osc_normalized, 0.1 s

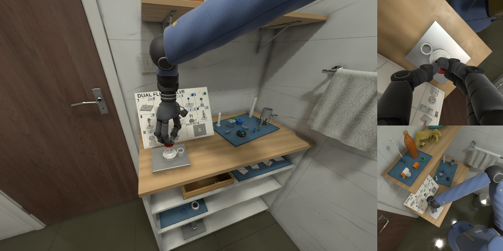R 555 226 118, -8 1 -100, -93 35 8, 1, tips 0 -12 176, 15 3 175, -15 20 179. Base. Head 16 31. Camera 142 23 460, 83 23 -51, 27 -96 0

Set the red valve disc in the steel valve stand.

[0.005, -0.002, -0.009, 0.000, 0.000, 0.000, 1.00, 0.000, 0.000, 0.000, 0.000, 0.000, 0.000, 0.000, 0.000, 0.000, 0.000, 0.000, 0.000, 0.000, 0.000]
